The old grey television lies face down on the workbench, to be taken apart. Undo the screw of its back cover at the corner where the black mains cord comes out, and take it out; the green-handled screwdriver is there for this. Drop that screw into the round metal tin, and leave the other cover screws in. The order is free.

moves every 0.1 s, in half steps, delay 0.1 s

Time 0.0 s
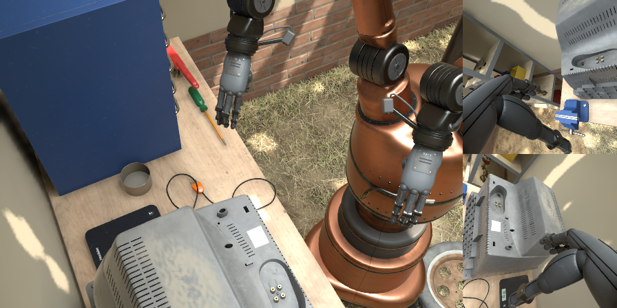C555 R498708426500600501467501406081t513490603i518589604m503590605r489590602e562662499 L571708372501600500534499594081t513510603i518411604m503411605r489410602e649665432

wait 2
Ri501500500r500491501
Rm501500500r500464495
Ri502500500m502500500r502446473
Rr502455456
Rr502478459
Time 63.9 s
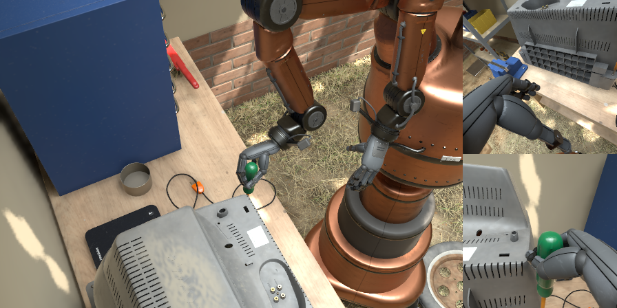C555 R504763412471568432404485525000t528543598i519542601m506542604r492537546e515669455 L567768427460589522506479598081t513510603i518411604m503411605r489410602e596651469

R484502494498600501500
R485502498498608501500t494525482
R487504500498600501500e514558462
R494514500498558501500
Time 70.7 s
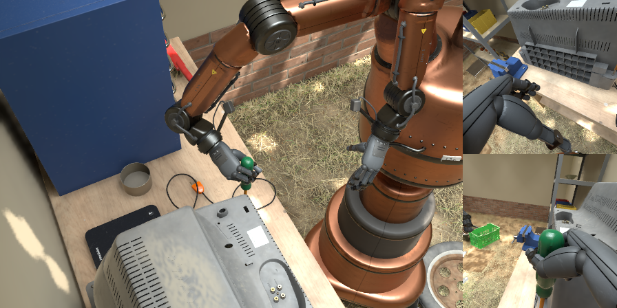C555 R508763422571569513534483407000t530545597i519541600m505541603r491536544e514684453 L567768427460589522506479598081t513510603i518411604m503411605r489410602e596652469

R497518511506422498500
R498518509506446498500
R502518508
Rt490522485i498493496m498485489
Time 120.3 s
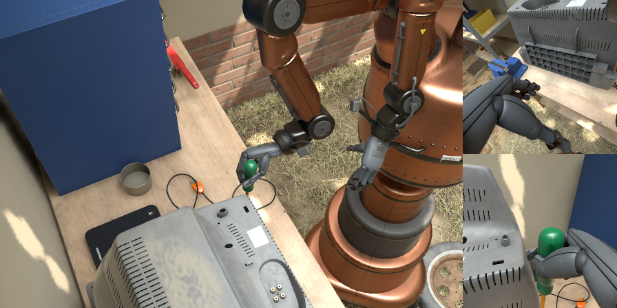C555 R503762413465568436407484533000t528544598i518542600m506541603r492537546e515668454 L567768427461589522506479598081t513510603i518411604m503411605r489410602e596652469

R484500496496606499500
R489504497496598499500
R493514498496558501500
R499520498496506501500
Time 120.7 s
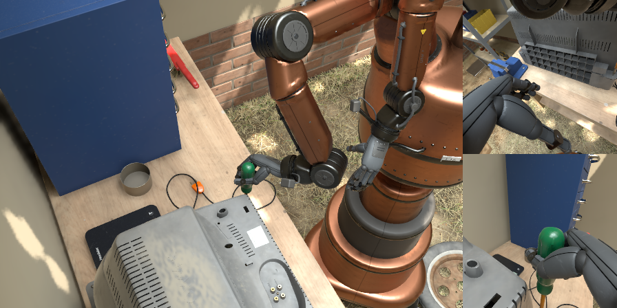C555 R500762413432568473450484585000t528544598i518542600m506541603r492537547e519678444 L567768427460589522506479598081t513510603i518411604m503411605r489410602e596652469

R503522497496454501500
R503520495497418503500e484486530
R505520494496404501500e477484547
R507520496496400499500e478480551
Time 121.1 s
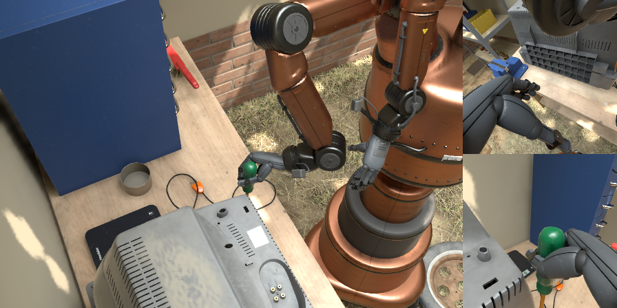C555 R502762413447568449421483559000t528544597i518542600m506541603r492537546e518675447 L567768427460589522506479598081t513510603i518411604m503411605r489410602e596652469

R512520498496402499500
R515520500496402499500
R513518500495402497500
R512518505495402497500
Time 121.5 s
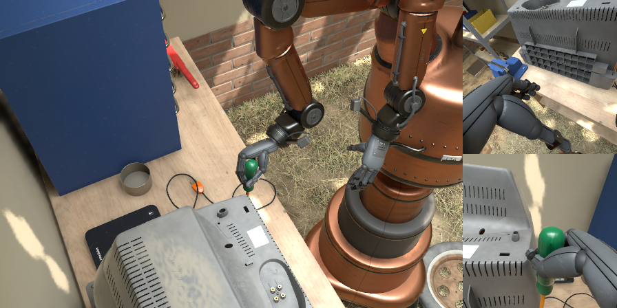C555 R506763413493569428402484494000t529544597i518541600m506541603r491536545e515666458 L567768427460589522506479598081t513510603i518411604m503411605r489410602e596652469

R511518507495404497500e493506517
R509518510496404495500e498516492
R509518510498402494500e493532492
R508518512500400494500e491544490
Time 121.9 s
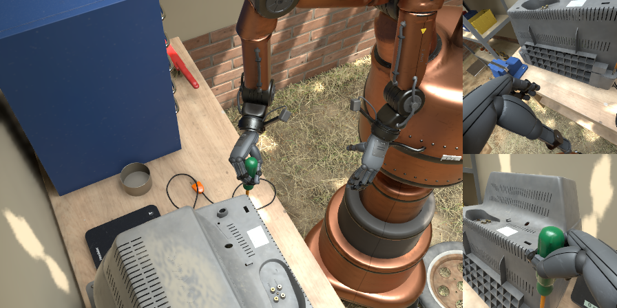C555 R509762416545569443434483427000t529545597i518541600m505541603r491536545e514663462 L567768427460589522506479598081t513510603i518411604m503411605r489410602e596652469

R505518515500398494500e491562478
R501518516500394494500e495582462
R498518515502394493500
R498518513505394494500
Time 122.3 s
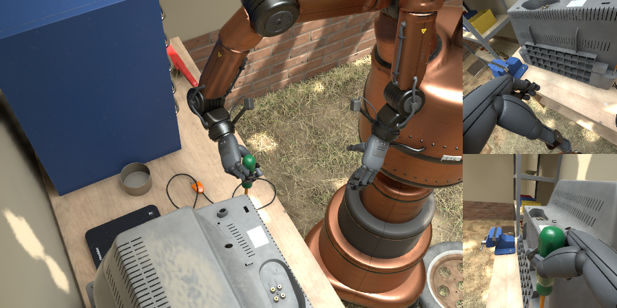C555 R509763420571569488500483401000t529545597i518541600m505541603r491536545e514674456 L567768427460589522506479598081t513510603i518411604m503411605r489410602e596652469

R500518513505400494500
R497518511505410496500
R497518511505420496500
R503518510505448496500
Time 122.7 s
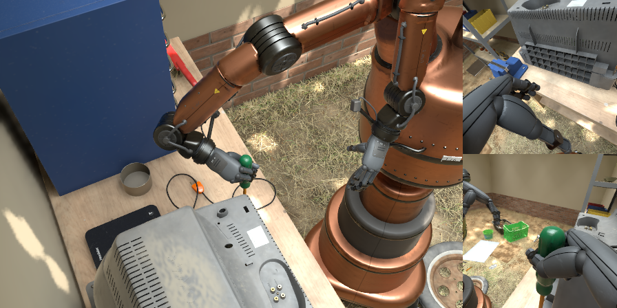C555 R506763423564569533559484421000t529545597i518541600m505541603r491536545e516694449 L567768427460589522506479598081t513510603i518411604m503411605r489410602e596652469

R504518507505478496500
hold
hold
R506508506
